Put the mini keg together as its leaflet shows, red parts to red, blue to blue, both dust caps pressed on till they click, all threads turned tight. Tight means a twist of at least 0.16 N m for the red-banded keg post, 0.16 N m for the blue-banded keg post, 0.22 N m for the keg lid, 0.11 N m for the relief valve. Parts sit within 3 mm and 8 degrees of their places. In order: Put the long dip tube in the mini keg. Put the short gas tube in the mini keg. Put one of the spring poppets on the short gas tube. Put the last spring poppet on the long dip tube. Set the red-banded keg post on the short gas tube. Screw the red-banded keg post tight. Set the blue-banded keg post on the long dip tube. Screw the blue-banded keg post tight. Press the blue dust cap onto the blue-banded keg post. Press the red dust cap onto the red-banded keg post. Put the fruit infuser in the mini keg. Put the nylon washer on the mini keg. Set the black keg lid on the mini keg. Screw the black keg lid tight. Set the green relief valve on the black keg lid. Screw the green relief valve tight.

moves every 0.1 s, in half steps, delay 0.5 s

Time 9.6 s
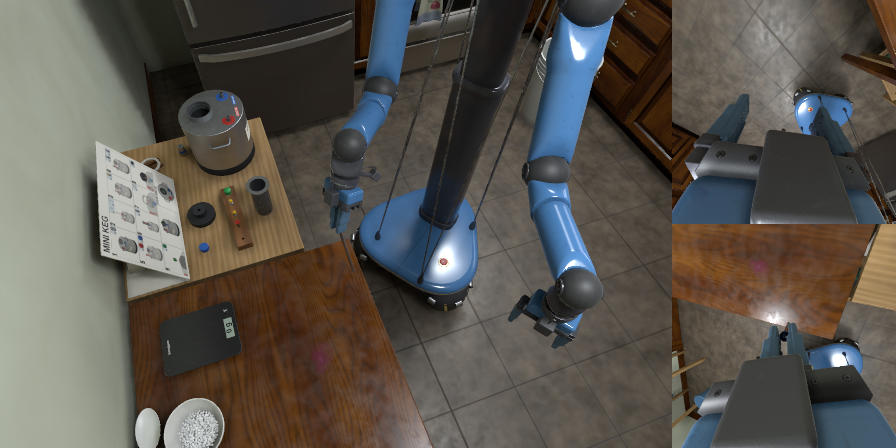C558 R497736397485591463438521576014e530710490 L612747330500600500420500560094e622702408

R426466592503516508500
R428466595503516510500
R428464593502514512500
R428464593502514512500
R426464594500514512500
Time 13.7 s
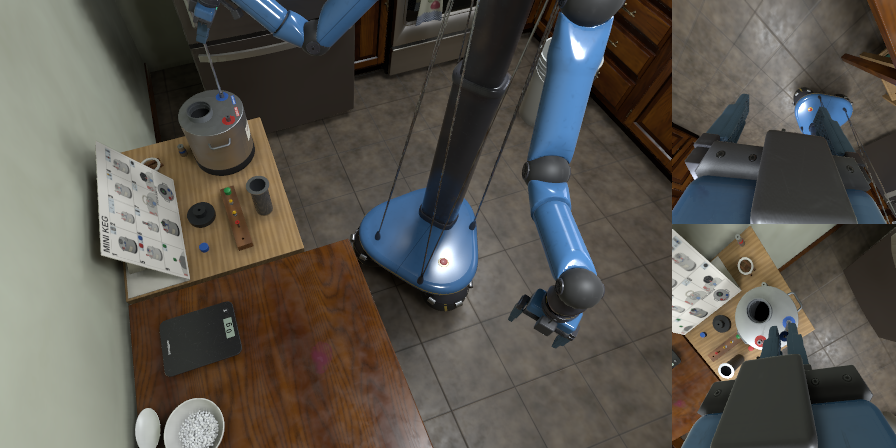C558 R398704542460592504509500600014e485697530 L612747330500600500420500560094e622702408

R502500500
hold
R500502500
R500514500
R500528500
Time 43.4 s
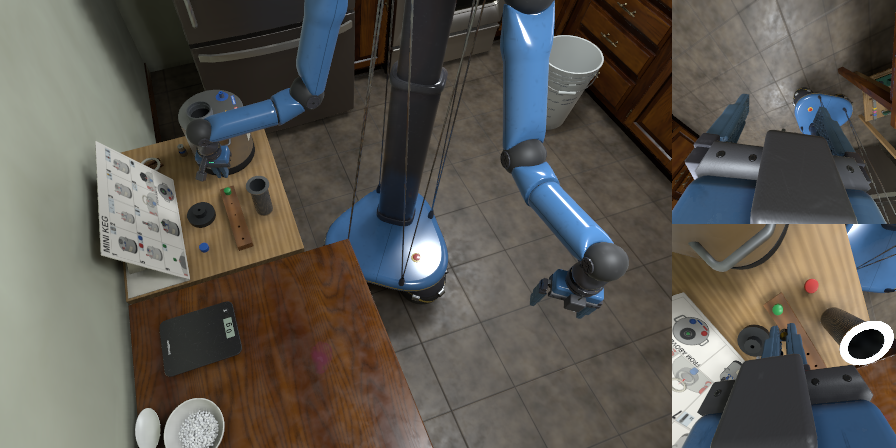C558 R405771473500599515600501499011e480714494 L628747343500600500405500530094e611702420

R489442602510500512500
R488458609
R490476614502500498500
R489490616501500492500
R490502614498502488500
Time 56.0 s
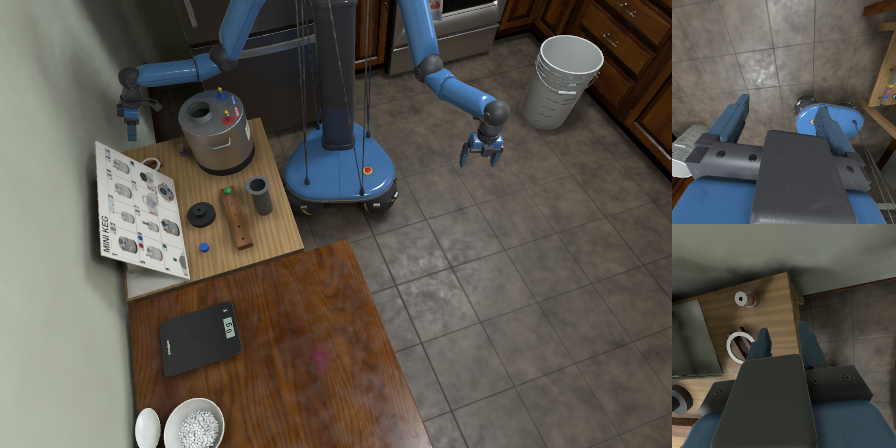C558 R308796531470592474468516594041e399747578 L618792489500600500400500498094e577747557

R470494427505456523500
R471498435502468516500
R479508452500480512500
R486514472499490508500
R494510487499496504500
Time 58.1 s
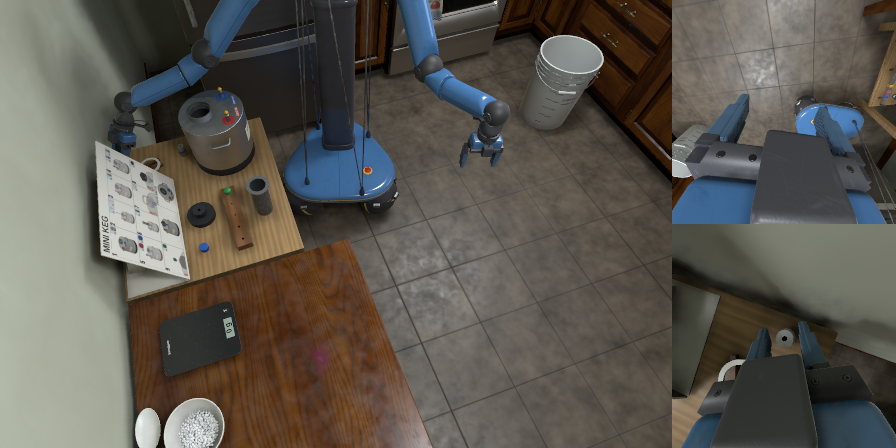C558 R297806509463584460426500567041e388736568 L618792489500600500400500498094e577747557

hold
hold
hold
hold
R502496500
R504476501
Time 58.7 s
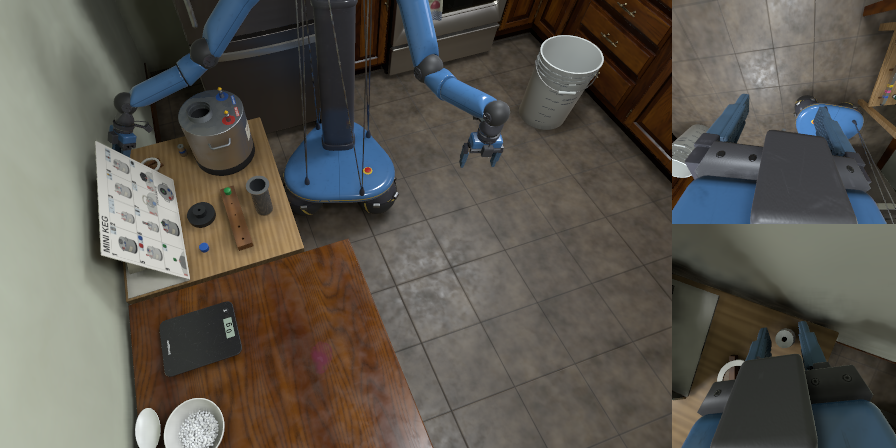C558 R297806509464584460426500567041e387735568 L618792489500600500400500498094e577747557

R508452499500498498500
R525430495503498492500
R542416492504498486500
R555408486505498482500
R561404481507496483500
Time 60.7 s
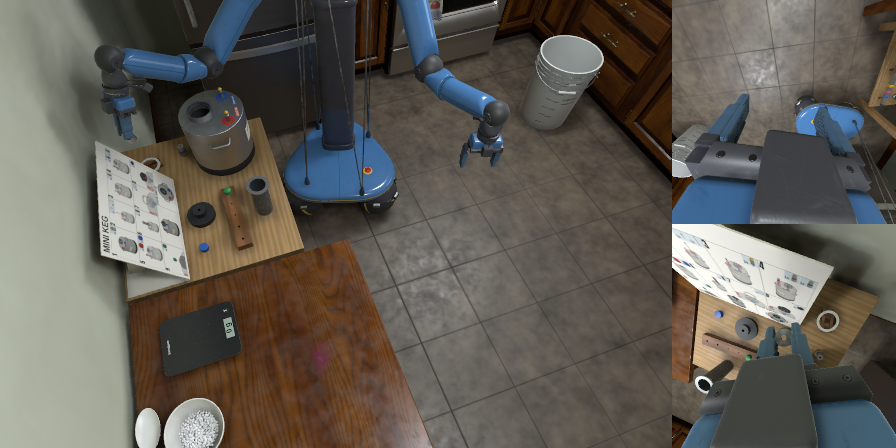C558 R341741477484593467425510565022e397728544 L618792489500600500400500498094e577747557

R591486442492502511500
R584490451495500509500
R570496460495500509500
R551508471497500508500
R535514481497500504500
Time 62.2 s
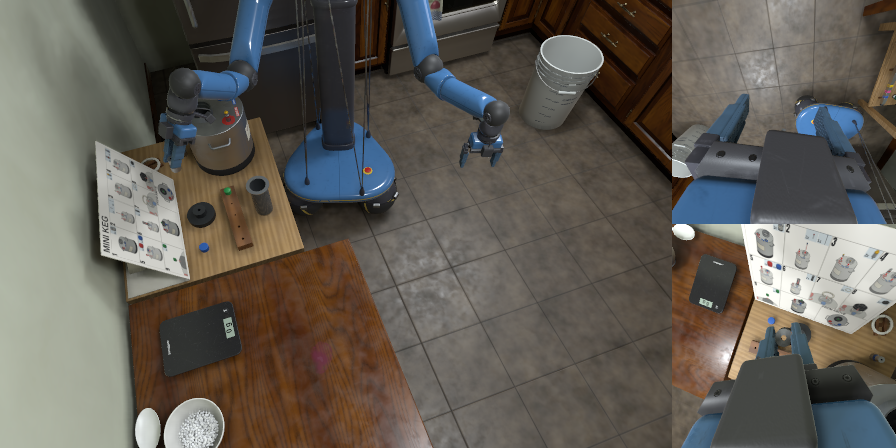C558 R384732445464584459425501566022e424729531 L618792489500600500400500498094e577747557

B482536476
B480540472
B478543470
B477545469
B477547468
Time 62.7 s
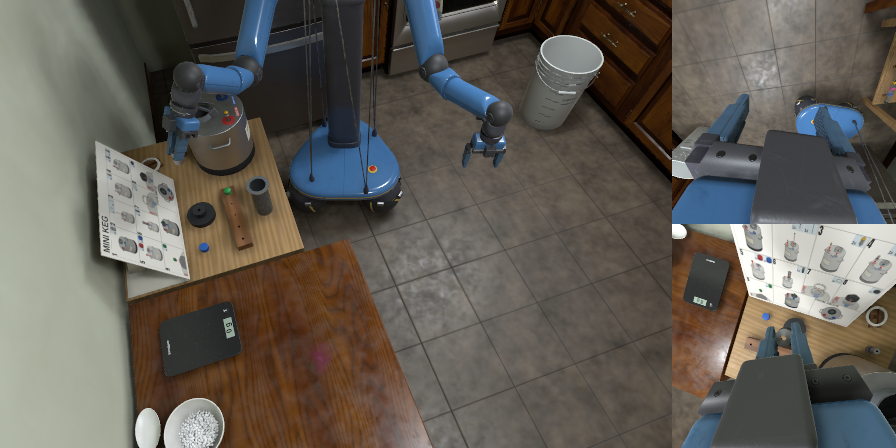C558 R386733456462584461429501570022e430729540 L621792489500600500400500503094e584747558

B477548467
B477547468
B478544470
B479541472
B481537474
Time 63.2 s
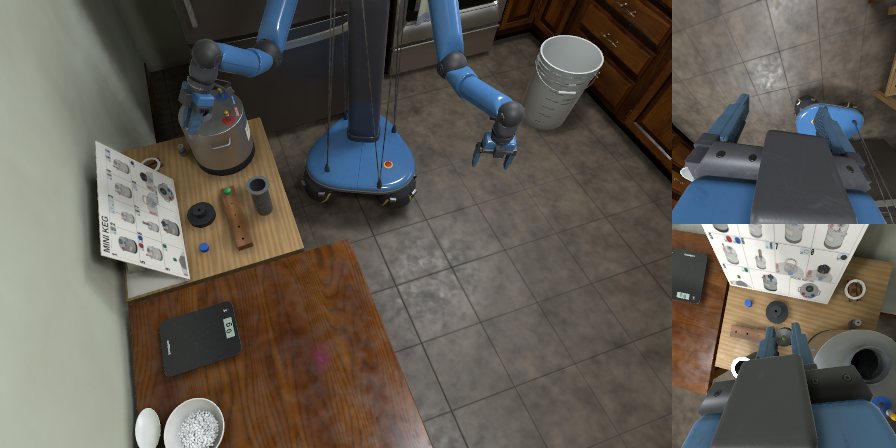C558 R392732482458584466437501578022e446729560 L630792487500600500401500515094e601747560

B483532478
B486526482
B490520486
B494513491
hold
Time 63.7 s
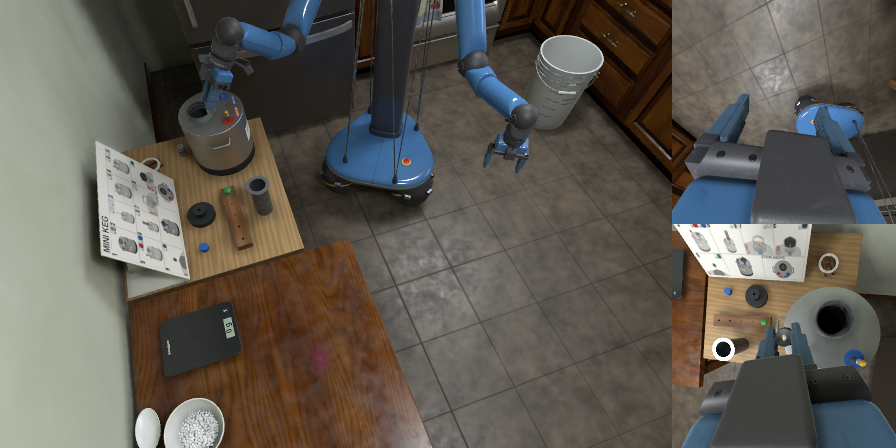C558 R402732506454584470447501585022e463729578 L638792485500600500403500526094e618747561

hold
hold
hold
hold
hold
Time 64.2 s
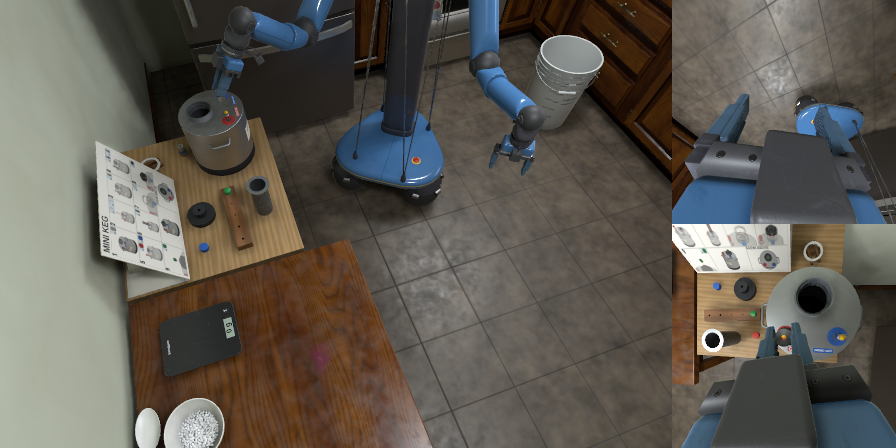C558 R407732516453584473450501587022e471729585 L642792483500600500405500530094e625747560

hold
hold
hold
hold
R505514495
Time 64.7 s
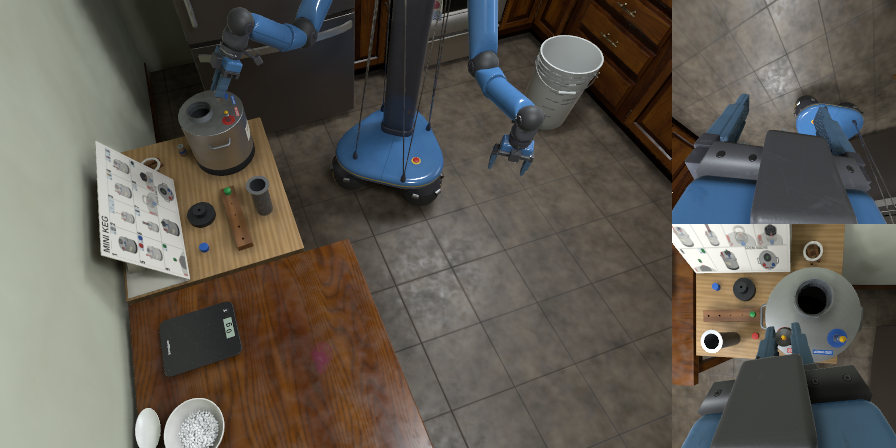C558 R406732515453584473450501587022e471729585 L641792483500600500405500530094e624747560

R508530489500498500500
R507534491
R505530497
R500518498
hold
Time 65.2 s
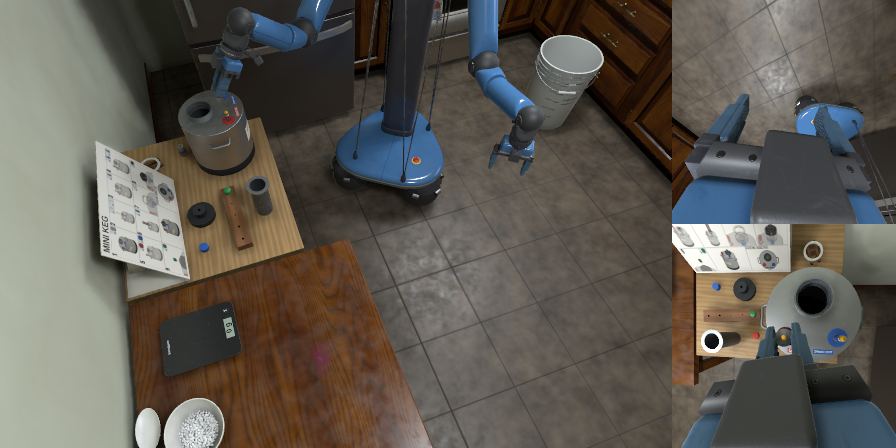C558 R406734515453584473450501587022e471730585 L641792483500600500405500530094e624747560

hold
hold
hold
hold
R502504502
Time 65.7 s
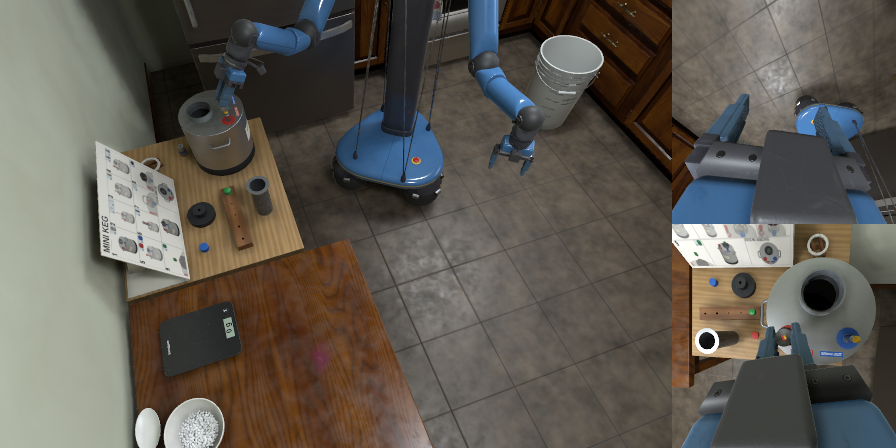C558 R407740513454584472450501586022e473732586 L641792483500600500405500530094e624747560

R502508502
R502510500502500502500
R502510500
R502510500
R500508500
R500508500
R500510502
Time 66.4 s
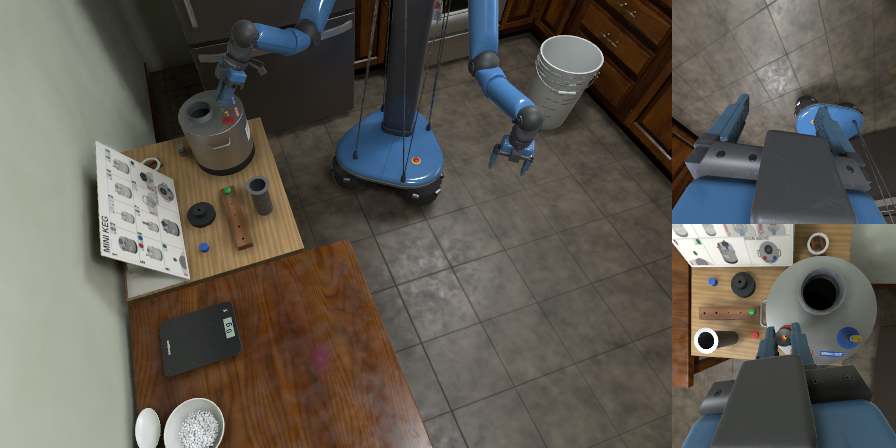C558 R407741513453584472450500586022e474733586 L641792483500600500405500530094e624747560

R500510502
R500510500
R502510500
R502510500
R500510500
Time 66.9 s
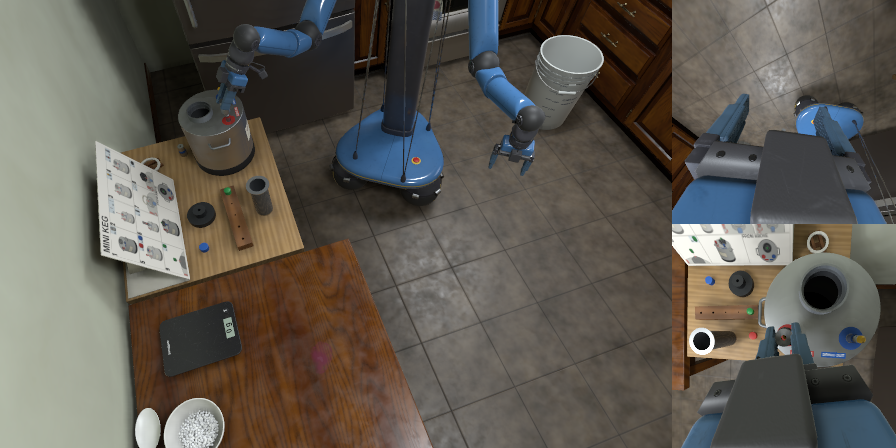C558 R407744513453584473450499586022e474734587 L641792483500600500405500530094e624747560

R500508502
R500508502
R500508500
R500510500
R502510500
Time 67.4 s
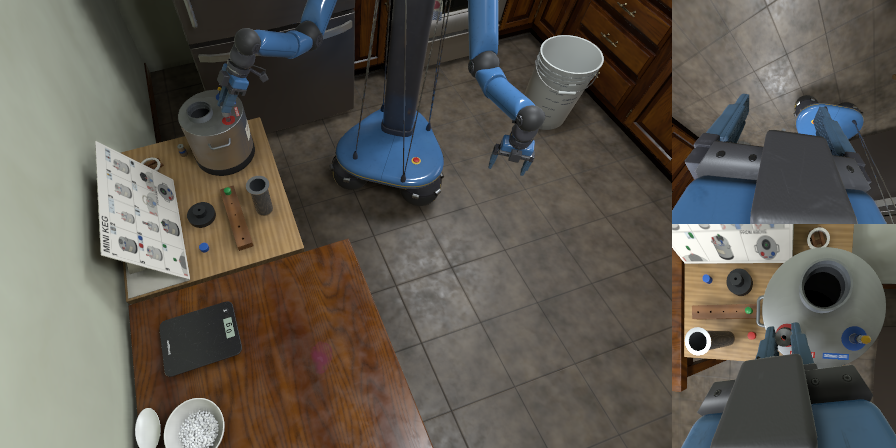C558 R407748513453584473450499586022e475735588 L641792483500600500405500530094e624747560

R502510500
R500508502
R500506502
hold
R502498500
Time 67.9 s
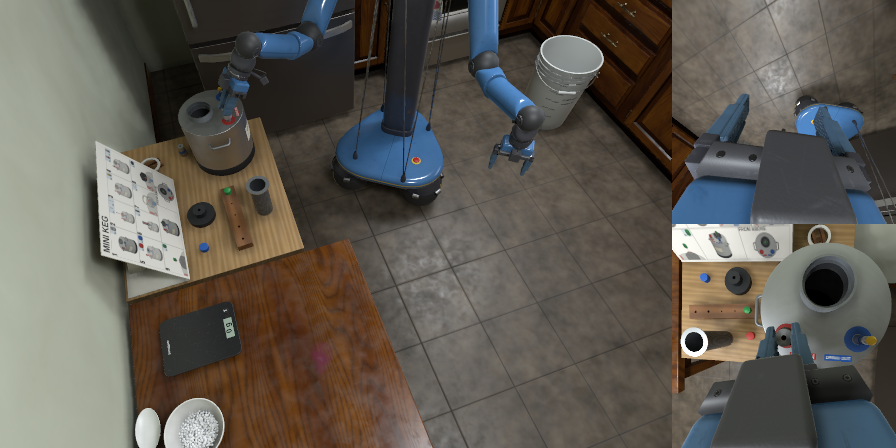C558 R407750513453584473450499586022e476736589 L641792483500600500405500530094e624747560

hold
hold
hold
hold
hold
R502498502500500500516
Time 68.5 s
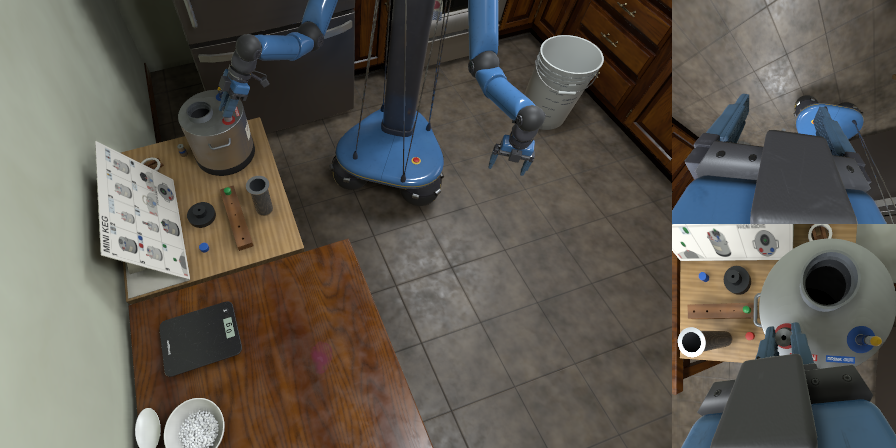C558 R407752513453584473450500586022e476736589 L641792483500600500405500530094e624747560

hold
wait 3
R498500500
R498500502512480502500
R499500504536444503500
R499500504550420505500
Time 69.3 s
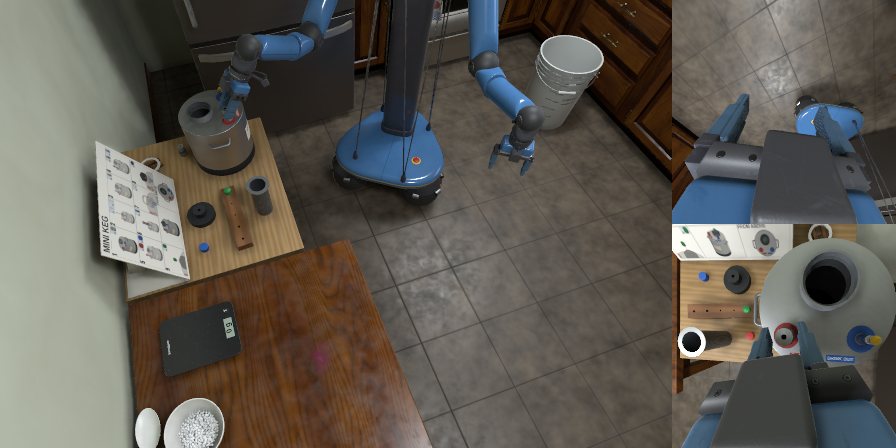C558 R408752513453584473450500586038e476736589 L641792483500600500405500530094e624747560

R499500504550410505500
R499502504548408503500
R497500504546406503500
R496500501540404500500
R496502501537402497500
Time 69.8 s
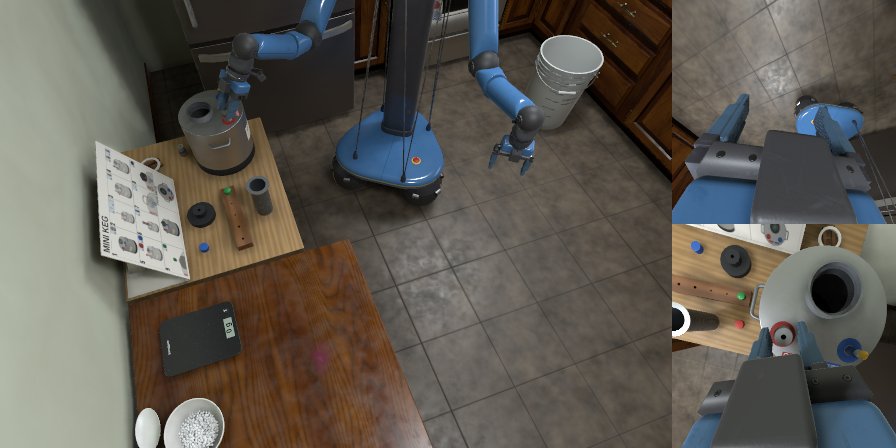C558 R407752514460588476423481560038e473733587 L641792483500600500405500530094e624747560

R498504500535400495500
R500506500531400494500
R502508500527400494500
R504508501523400491500
R504506499520398487500
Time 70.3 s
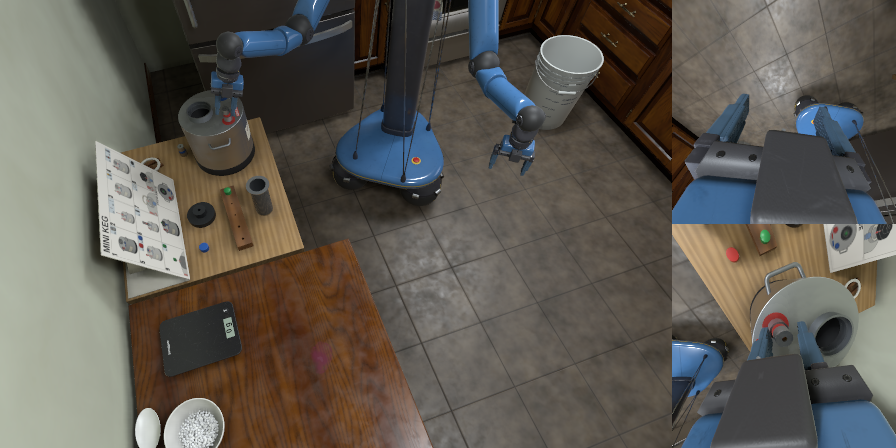C558 R407752514477596486410473466038e466724582 L642792483500600500405500530094e624747560

R506506501516398486500
R506506501510398489500
R506508501505398495500
R504506501500420498462
R502502500500462500500
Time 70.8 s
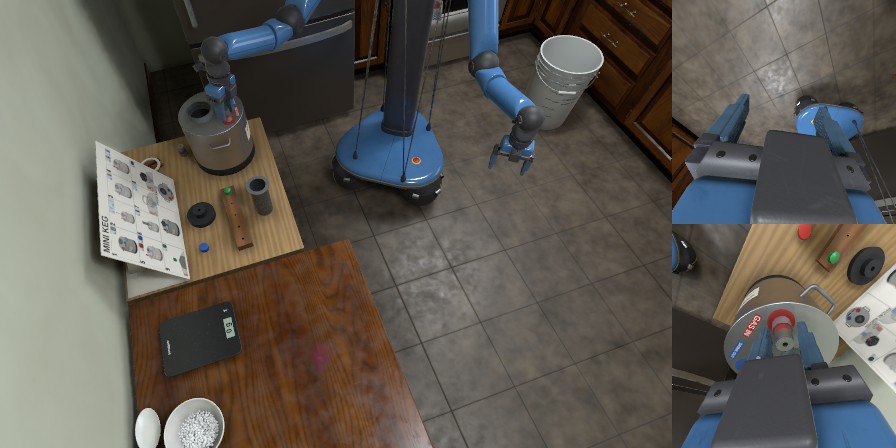C558 R408755514494600497478495403038e460711577 L641792483500600500405500530094e624747560

hold
hold
hold
hold
R500500500500526500500
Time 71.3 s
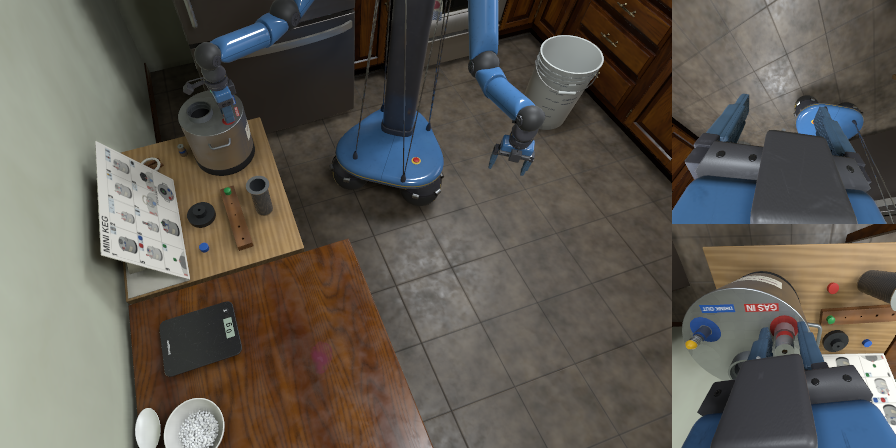C558 R409756514500600500550500414038e458706576 L641792483500600500405500530094e624747560

R500500500500572500500
R500500502500604500500
R500500502500614500500
R500500502500614500500
R500500502500614500500
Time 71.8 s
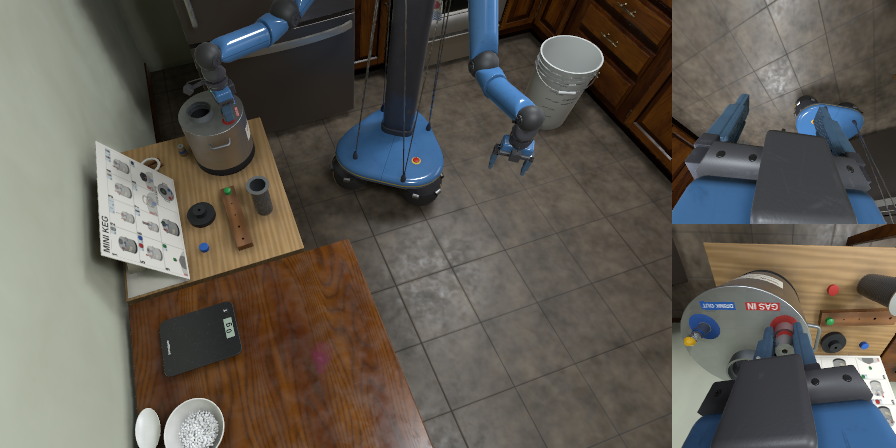C558 R409756514500600501543500410027e459706576 L641792483500600500405500530094e624747560

R500500502500616500500
R499500504502616500500
R499500504502614500500
R501500504502614500500
R501500504502616500500
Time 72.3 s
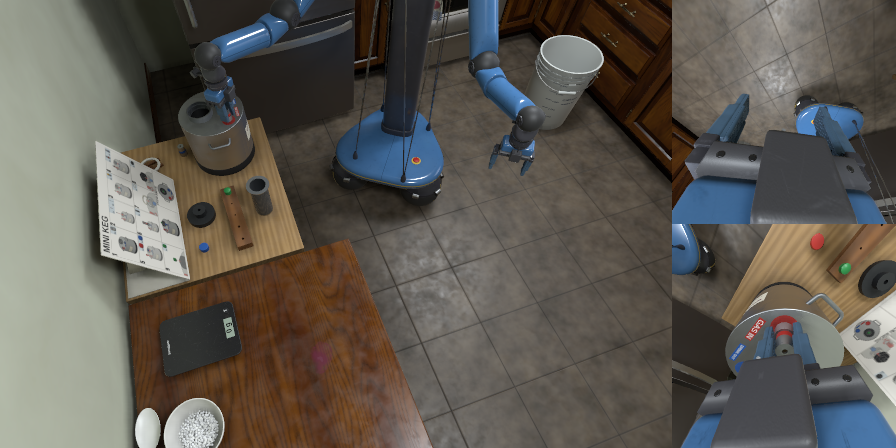C558 R409756514500600500444500417026e458706576 L641792483500600500405500530094e624747560

R501500504502616500500
R501500504502614500500
R503500505502614498500
R503500505502616498500
R503500505502616498500
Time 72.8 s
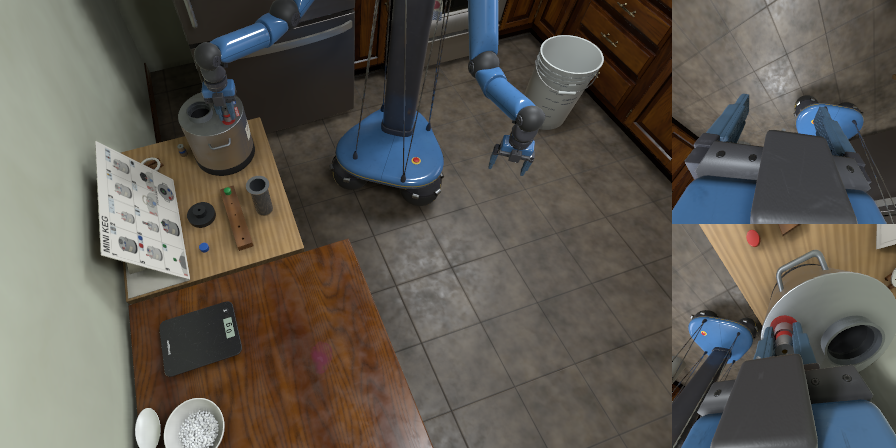C558 R408756514500600500401500513026e458706576 L641792483500600500405500530094e624747560

R503500505500614498500
R504500503500614500500
R504500503500614498500
R504500503500614498500
R504500503500616500500
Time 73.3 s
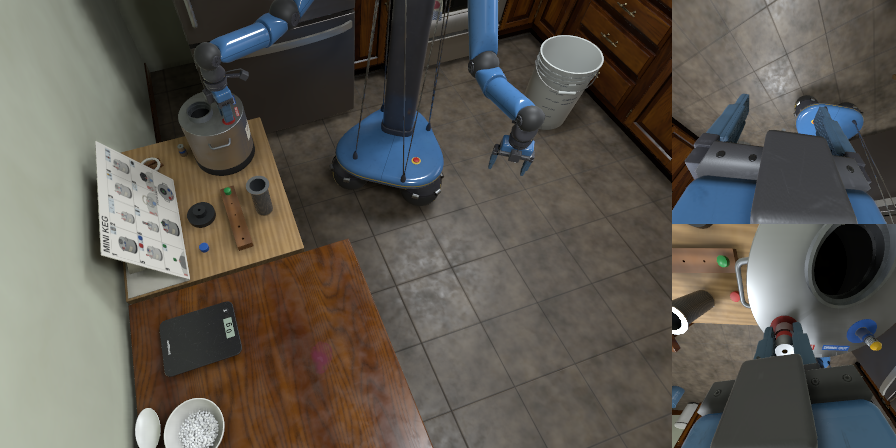C558 R408756514500600500467500594026e458706576 L641792483500600500405500530094e624747560

R504500501500616500500
R504500501500614498500
R504500501500614498500
R502500500500614500500
R502500500500614500500
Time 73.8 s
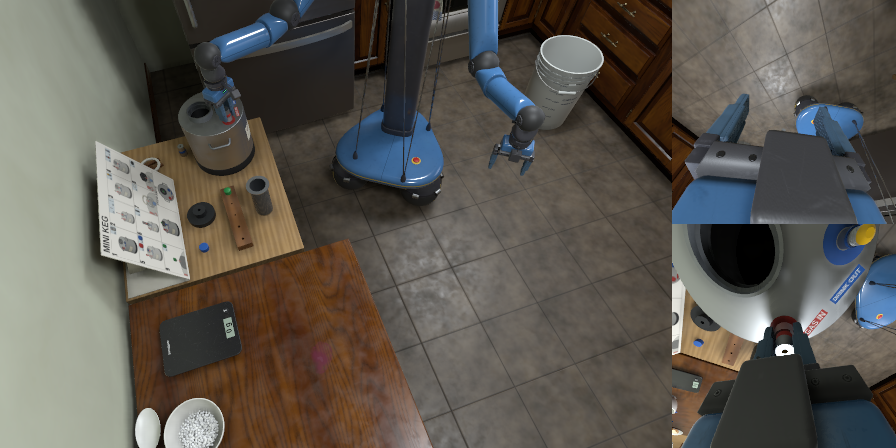C558 R408757514500600500569500573026e458707576 L641792483500600500405500530094e624747560

R502500500500588498500
R500500500500542500500
R500500500500512500500
hold
hold
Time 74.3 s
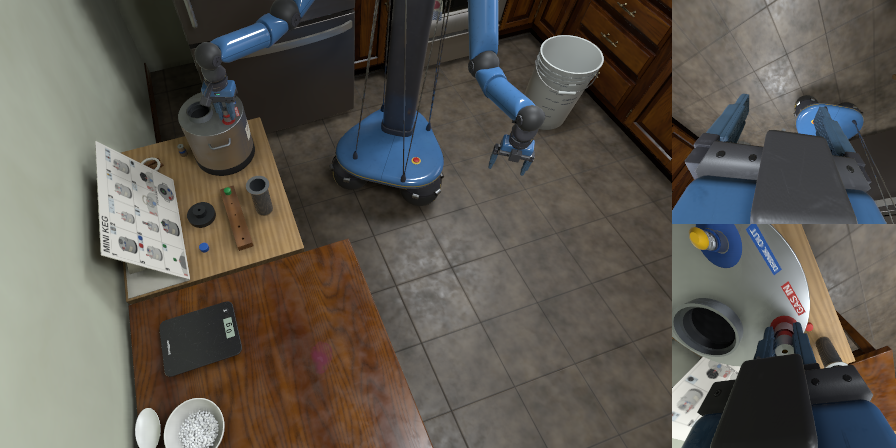C558 R409757514500600500596500473026e459707576 L641792483500600500405500530094e624747560

R500500500500498500512
hold
hold
hold
hold
hold
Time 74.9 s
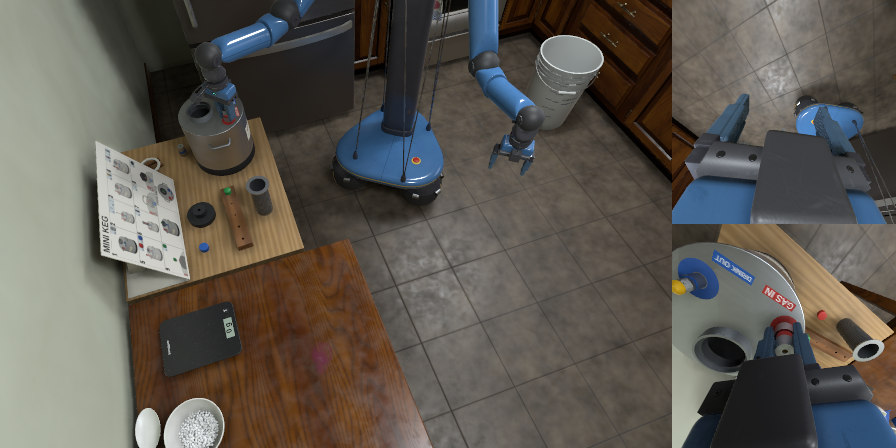C558 R409757514500600500589500455026e459707576 L641792483500600500405500530094e624747560

R500498500500476500500
R500498500500430500500
R500500500500398500500
R500500500500390500500
R500498500500388500500
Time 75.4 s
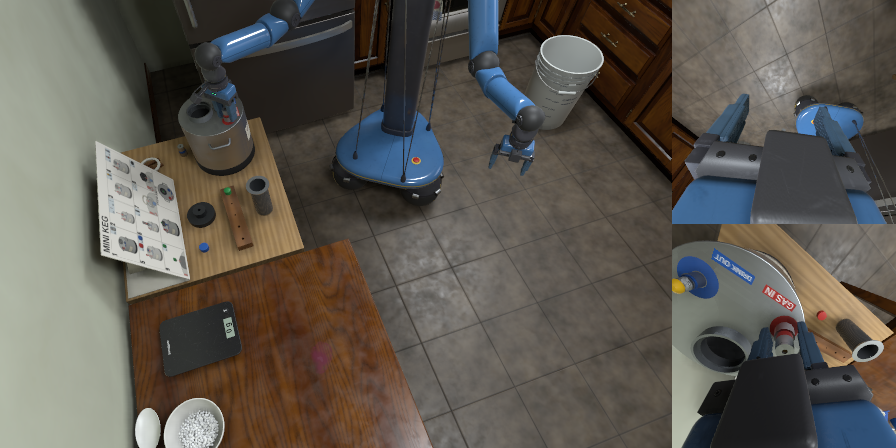C558 R409757514500600500589500455038e459707576 L641792483500600500405500530094e624747560

R502498500500388498500
R502500502500388498500
R500500502498388500500
R500500502498388500500
R500500500500388500500
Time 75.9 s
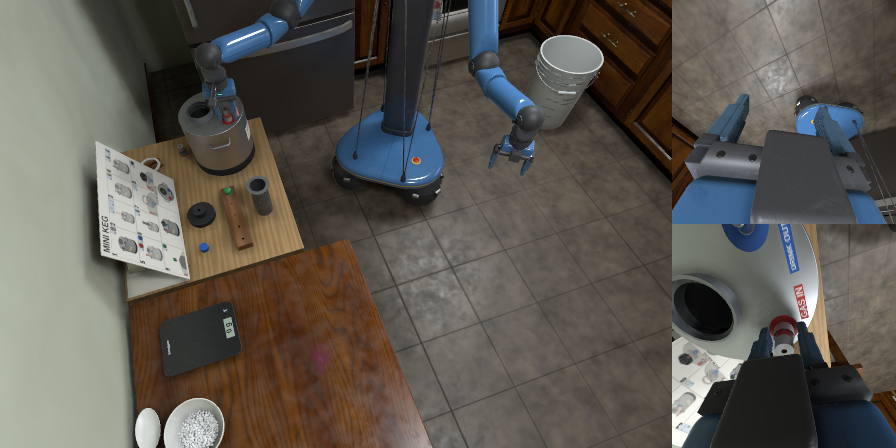C558 R409757514500600500591500541038e459707576 L641792483500600500405500530094e624747560

R500498500500388500500
R500498500500388500500
R500500500500388500500
R500500500500388500500
R500498500500388500500
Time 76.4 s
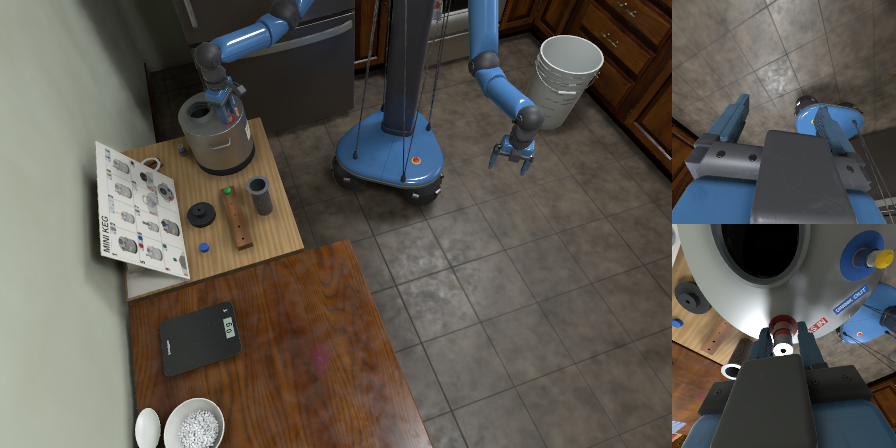C558 R409757514500600500508500600038e458707576 L641792483500600500405500530094e624747560

R500498502500388500500
R502500502500388500500
R500500500500390500500
R500500500500388500500
R500498500498388500500
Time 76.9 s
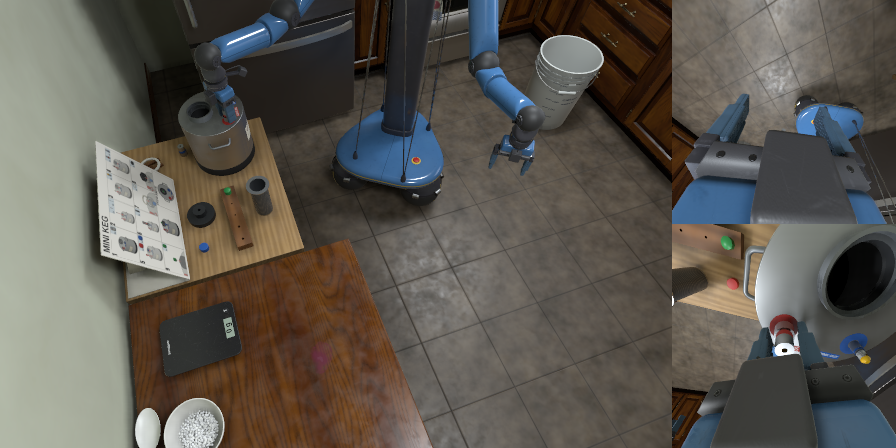C558 R409757514500600500416500554038e458706576 L641792483500600500405500530094e624747560

R500500500500388500500
R500500500500388500500
R502498500500414500462
R500498502500460500500
hold
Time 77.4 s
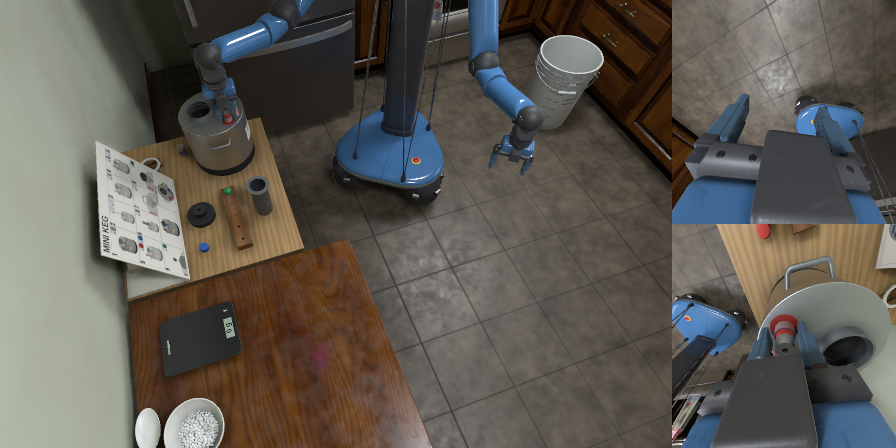C558 R409757514500600500412500452038e458707576 L641792483500600500405500530094e624747560

hold
hold
R502500502500500500500
hold
hold
